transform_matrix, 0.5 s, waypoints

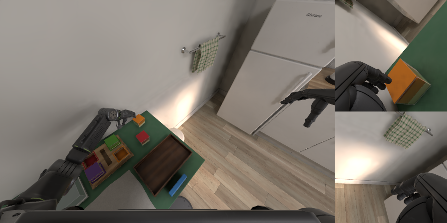R 375 -428 438, 0 0 -100, 100 0 0, 81, tips 13 -10 103, 18 89 104, 3 90 105, -11 90 102, -24 88 86. L 590 264 99, 13 15 -98, -75 66 0, 81, tips 13 9 104, 18 -88 105, 3 -87 106, -11 -88 102, -23 -86 86. Base. Head 0 49. Camera 131 -1 721, 66 0 -75, 0 -100 0
right matrix: 0.000 1.000 -0.002 0.375 1.000 0.000 0.001 -0.428 0.001 -0.002 -1.000 0.438; gripper: 0.081; thumb: 0.013 -0.010 0.103; index: 0.018 0.089 0.104; middle: 0.003 0.090 0.105; ring: -0.011 0.090 0.102; little: -0.024 0.088 0.086
left matrix: -0.649 -0.749 0.133 0.590 -0.733 0.663 0.153 0.264 -0.203 0.002 -0.979 0.099; gripper: 0.081; thumb: 0.013 0.009 0.104; index: 0.018 -0.088 0.105; middle: 0.003 -0.087 0.106; ring: -0.011 -0.088 0.102; little: -0.023 -0.086 0.086
base: 0.000 0.000 0.000
head: -0.001 0.851

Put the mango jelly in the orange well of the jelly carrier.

right matrix: 0.000 1.000 -0.001 0.374 1.000 0.000 0.001 -0.428 0.001 -0.001 -1.000 0.438
left matrix: -0.591 -0.781 0.202 0.646 -0.739 0.625 0.251 0.222 -0.322 -0.001 -0.947 0.091; thumb: 0.012 0.009 0.104; ring: -0.011 -0.087 0.102; little: -0.024 -0.087 0.087
base: 0.000 0.000 0.001
